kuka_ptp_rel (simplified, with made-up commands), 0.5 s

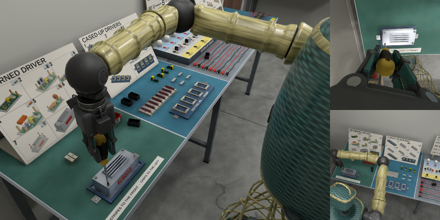R joints 95 -2 92 95 -85 -92 -63, 564 313 214, 0 0 -100, -35 -94 0, 31. Torso joints 637. Base. Camera 197 647 726, 37 -69 -62, -87 -49 3

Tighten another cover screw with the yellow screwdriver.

PTP_REL {A1 1.69, A2 0.00, A3 -1.59, A4 -0.20, A5 1.80, A6 1.71, A7 55.43}
GRIP(25.5)
